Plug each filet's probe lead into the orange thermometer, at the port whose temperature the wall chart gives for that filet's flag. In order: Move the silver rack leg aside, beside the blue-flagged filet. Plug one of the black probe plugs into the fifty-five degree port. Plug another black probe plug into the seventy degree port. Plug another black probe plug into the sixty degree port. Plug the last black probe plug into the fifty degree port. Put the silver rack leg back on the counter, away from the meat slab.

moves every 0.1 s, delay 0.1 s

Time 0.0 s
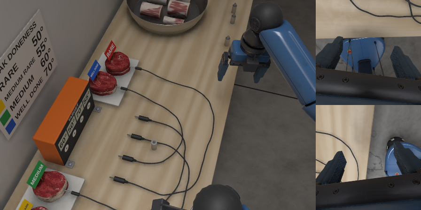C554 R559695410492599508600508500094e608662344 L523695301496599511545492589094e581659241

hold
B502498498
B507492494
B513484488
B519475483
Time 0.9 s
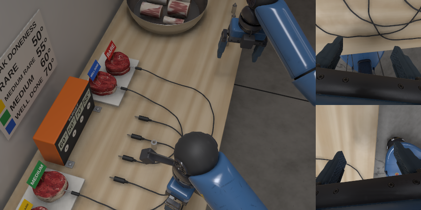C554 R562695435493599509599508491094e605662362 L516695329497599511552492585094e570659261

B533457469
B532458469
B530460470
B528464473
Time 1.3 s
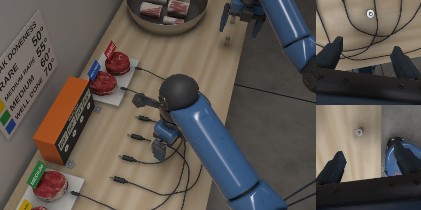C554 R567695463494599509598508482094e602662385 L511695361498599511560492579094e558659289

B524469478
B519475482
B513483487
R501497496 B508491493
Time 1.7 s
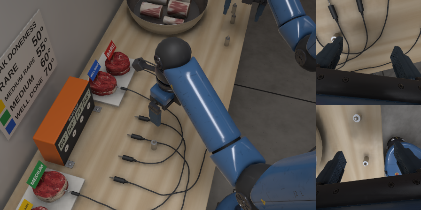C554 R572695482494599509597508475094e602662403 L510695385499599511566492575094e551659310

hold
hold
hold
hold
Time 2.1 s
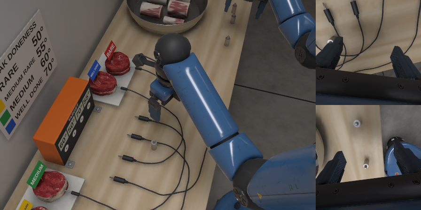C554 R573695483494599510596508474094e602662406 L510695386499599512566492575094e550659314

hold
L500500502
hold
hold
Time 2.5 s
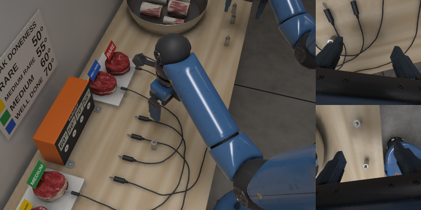C554 R573695483494599510596508474094e602662406 L509695386499599511566492575094e550659314

hold
L499498498500499501460
L498496497500497503460
L497494495501495507460
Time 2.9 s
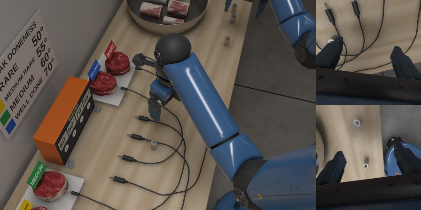C554 R573695483494599510596508474094e602662406 L509694385498599512565493576094e550659314

L496492494501493510460
L494489492502491512470
L492488490503490513500
L492487489503490514500
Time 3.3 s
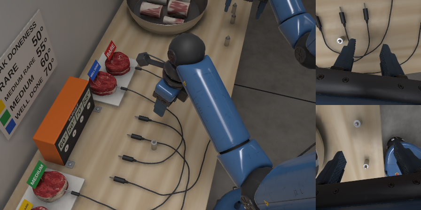C554 R573695483494599510596508474094e602662406 L507690382481597513556500583046e554661310

L492487489504490515500
L492488489504491515500
L492489490505492515500
L492489490506493516500
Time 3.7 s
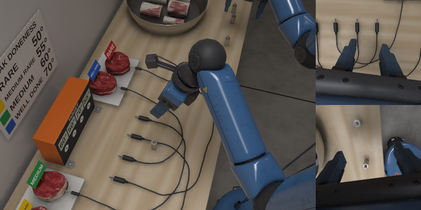C554 R573695483494599510596508474094e602662406 L503685377457589514543507590046e559663304

L492489489506494516500
L493490489507495515500
L493490489507495515500
L493491489508496516500
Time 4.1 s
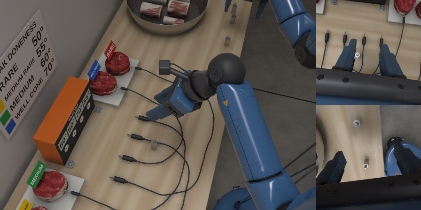C554 R573695483494599510596508474094e602662406 L500680373436575517533506594046e564664294

L493491490508497516500
L494492491508498514500
L495493492507499511500
L497496494505500508500
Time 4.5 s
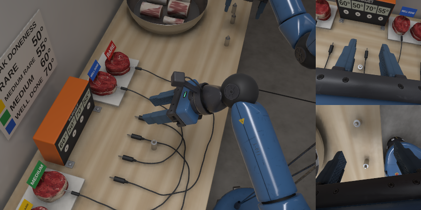C554 R573695483494599510596508474094e602662406 L497676368420556522528501596046e568665284

L498498497503500505500
L499499499501500503500
hold
hold
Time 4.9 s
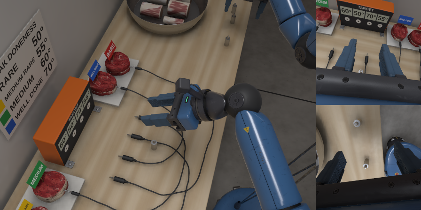C554 R573695483494599510596508474094e602662406 L496675367417550524528500596046e570665279

hold
L501506499500500499492
L502515498
L503528498499500496500
L505540498498501493500
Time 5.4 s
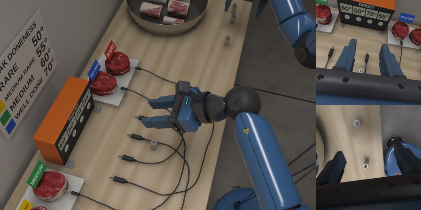C554 R573695483494599510596508474094e602662406 L497679367417550524527500596046e570664278

L506548498497501493500
L506550498498501494500
L504544498499501496500
L501536498
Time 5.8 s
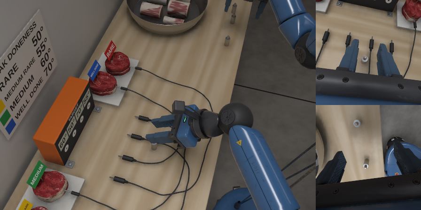C554 R573695483494599510596508474094e602662406 L499699366423559523529500596038e571664277

L500525499500500499500
L500515500
L500506500
L500501500
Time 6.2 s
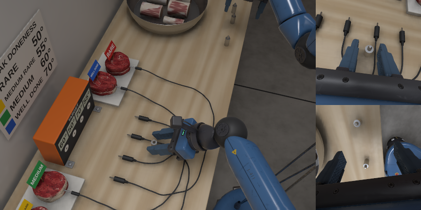C554 R573695483494599510596508474094e602662406 L499711366424560523529500596038e570664277

L500500500
L500500500500500500462
hold
hold
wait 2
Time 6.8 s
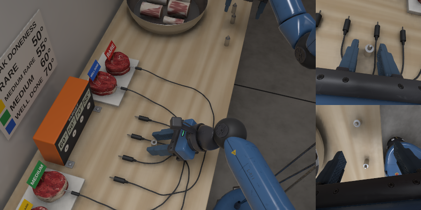C554 R573695483494599510596508474094e602662406 L499711366424560523529500596035e570664278

hold
hold
hold
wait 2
L500493500
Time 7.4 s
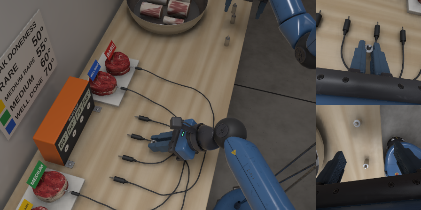C554 R573695483494599510596508474094e602662406 L499711366424560523529500596015e570664278

L498486503
L492482515
L484483528
L478490539
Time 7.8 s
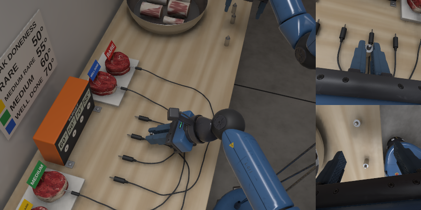C554 R573695483494599510596508474094e602662406 L496705370424560523529500596015e570665280

L475497546
L473499548
L474501545
L481509535
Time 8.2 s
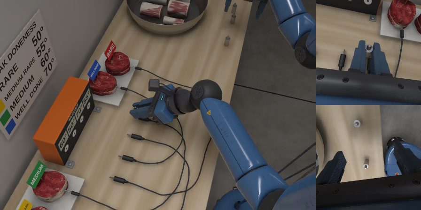C554 R572695483495599510596508474094e602662406 L485704390424560523529500596015e562664300

L487516524
L494516511
L499512502
L501507499
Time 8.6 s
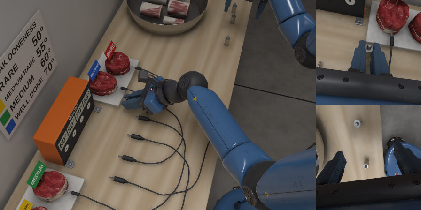C554 R572695483495599510596508474094e602662406 L479710399424560523529500596015e556660313

hold
hold
L501500500500500500523
hold
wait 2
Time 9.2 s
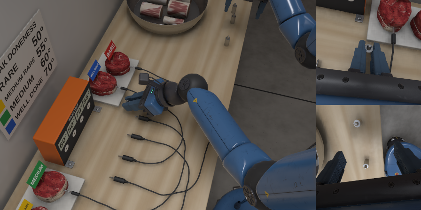C554 R573695483495599510596508474094e602662406 L480711399424560523529500596015e556660313

hold
hold
L500499500
L504496498
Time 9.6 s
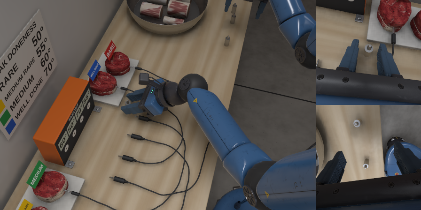C554 R573695483494599510596508474094e602662406 L480711399424560523529500596038e556660313

L510493495
L518488488
L522484480500500500494
L519487467500500501500
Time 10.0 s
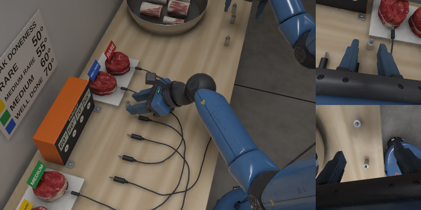C554 R572695483495599510596508474094e602662406 L486707395424560523529500596038e558662309

L513492457
L509496455
L507498460
L505501474
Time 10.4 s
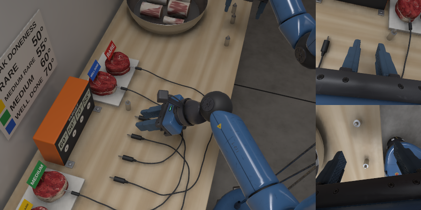C554 R573695483494599510596508474094e602662406 L492704377423560523529500596032e565665291

L503505487
L501504495
hold
hold
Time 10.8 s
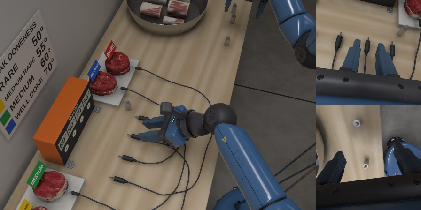C554 R573695483494599510596508474094e602662406 L493705372423560523529500596032e568665284

L500500500
L500501500
L497504501
L493508503
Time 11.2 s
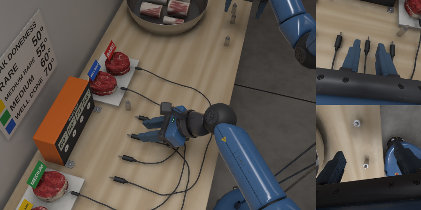C554 R573695483494599510596508474094e602662406 L493706372423560523529500596032e568665284

L489514504
L488518504
L492515503
L496511501
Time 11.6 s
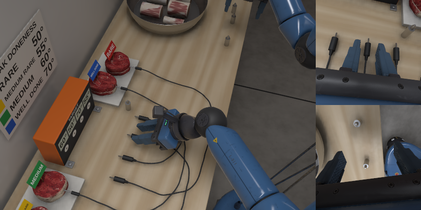C554 R573695483494599510596508474094e602662406 L488712374423560523529500596032e567665288

L499505500
hold
hold
L500500500500500500468
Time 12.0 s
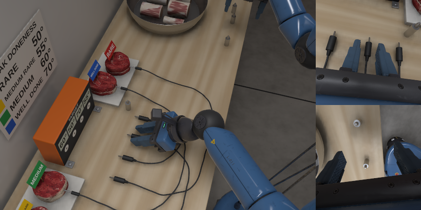C554 R573695483494599510596508474094e602662406 L488714374423560523529500596032e566665289

hold
hold
hold
hold
hold
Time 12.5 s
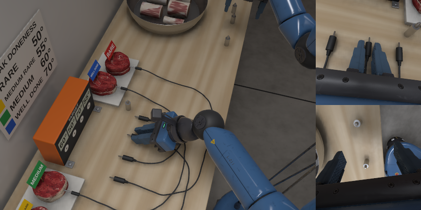C554 R573695483495599510596508474094e602662406 L487714374423560523529500596012e566665289

hold
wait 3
L498493501
L494485503
L484482513
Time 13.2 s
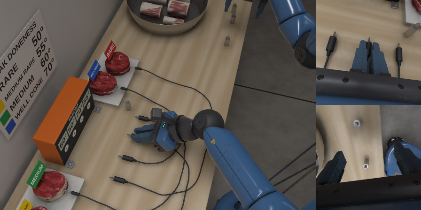C554 R573695483494599510596508474094e602662406 L487713374423560523529500596011e566665289

L474482525
L467486530
L466491530
L473495521
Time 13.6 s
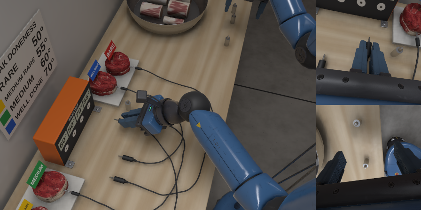C554 R573695483494599510596508474094e602662406 L477706383423560523529500596011e560664300

L483498511
L492499503
hold
hold
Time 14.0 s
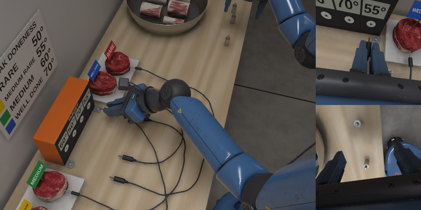C554 R572695483495599510596508474094e602662406 L468705389423560523529500596011e554661308

hold
hold
hold
L496500501
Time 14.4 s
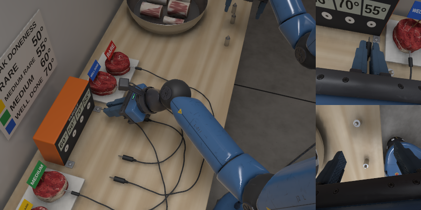C554 R573695483494599510596508474094e602662406 L468705389423560523529500596011e554661308

L492499503
L488499504
L486500504
L487500504
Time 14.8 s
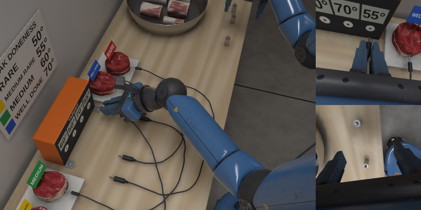C554 R573695483494599510596508474094e602662406 L464704390423560523529500596011e552661310

L489499503
L491499502
L491499503
L492499503
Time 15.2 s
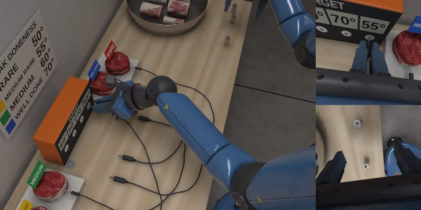C554 R572695483495599510596508474094e602662406 L459705392423560523529500596011e549659313

L491499503
L491499503
L490499503
L490499503
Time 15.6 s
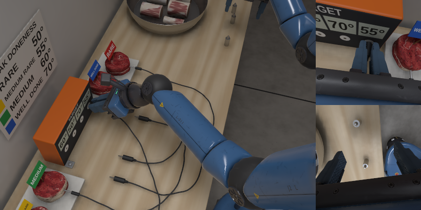C554 R573695483494599510596508474094e602662406 L457705392424560523529500596011e547658315

L490499503
hold
hold
hold
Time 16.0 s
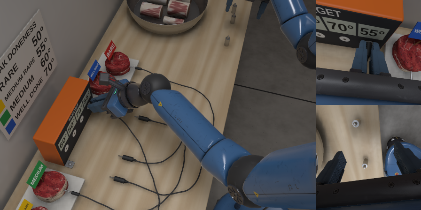C554 R573695483494599510596508474094e602662406 L456705393424561523529500596011e546658315

L495498501
L498498500
L500498500
L501499499501500502520
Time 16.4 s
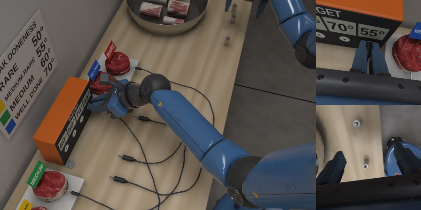C554 R573695483494599510596508474094e602662406 L456705393424561523529500596011e547658315

hold
hold
hold
hold
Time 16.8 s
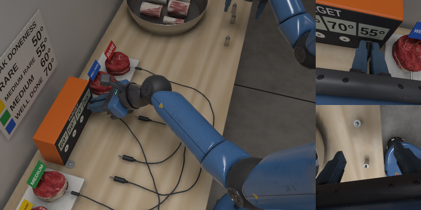C554 R572695483495599510596508474094e602662406 L456705393423560523529500596011e547658314

hold
hold
hold
L504494499
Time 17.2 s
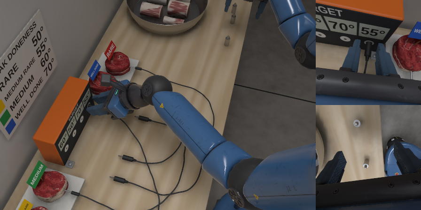C554 R573695483494599510596508474094e602662406 L457705392423559523529500596031e548658314

L509488495
L519487484
L528489471
L532495462
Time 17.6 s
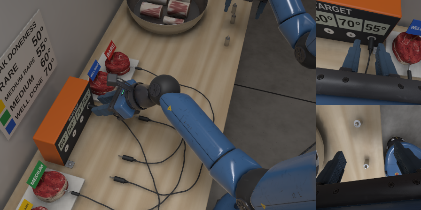C554 R572695483495599510596508474094e602662406 L463700387423560523529500596031e552661309

L532501457
L532503455
L532504456
L530506459
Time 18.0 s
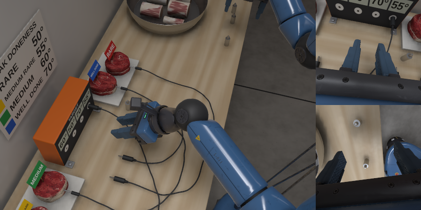C554 R573695483494599510596508474094e602662406 L478700369423559524529500596031e565665290

L526508463
L517510476
L508512490
L502508497
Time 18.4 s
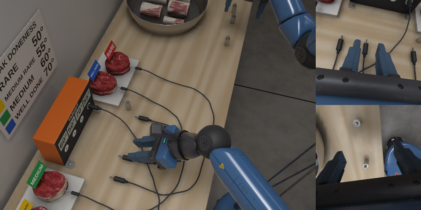C554 R573695483494599510596508474094e602662406 L488704356423559524529500596031e575664275

L500503500
hold
hold
L497503501
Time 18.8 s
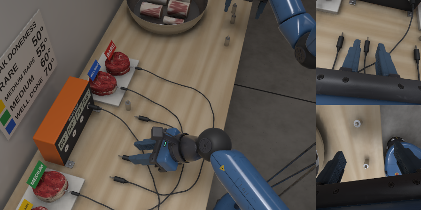C554 R572695483495599510596508474094e602662406 L488705355423559523529500596031e575664274

L493508502
L489514503
L488518504
L492516503
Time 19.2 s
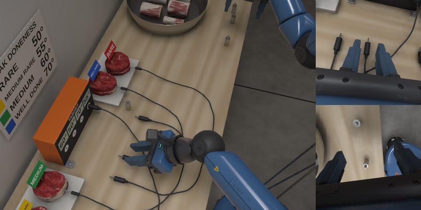C554 R573695483494599510596508474094e602662406 L484710356423559523529500596031e574664276

L497511501
L499505500
hold
hold
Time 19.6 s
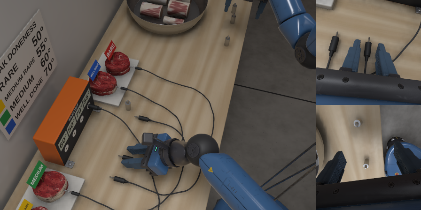C554 R573695483495599510596508474094e602662406 L482714357423559523529500596031e573664279

L501500500500500500468
hold
L500500500
hold
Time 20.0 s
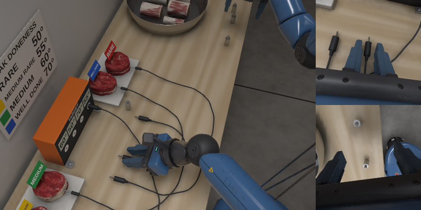C554 R573695483495599510596508474094e602662406 L483714357423559523529500596019e573664279

hold
hold
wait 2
L499494500
L497489502
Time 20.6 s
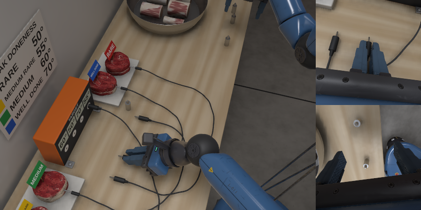C554 R573695483494599510596508474094e602662406 L483714357423559523529500596011e573664279

L491484510
L485481519
L479485529
L476492536
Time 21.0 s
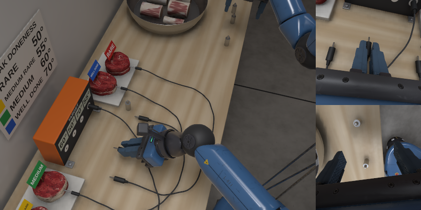C554 R573695483494599510596508474094e602662406 L479708361423559523529500596011e570665283

L475495534
L477496527
L483497517
L489498507
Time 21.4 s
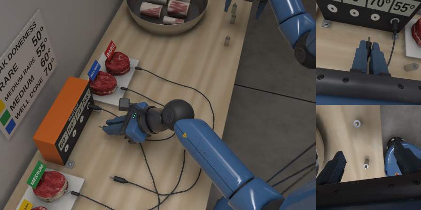C554 R572695483495599510596508474094e602662406 L468705376423559523529500596011e559664297

L494499502
hold
hold
hold
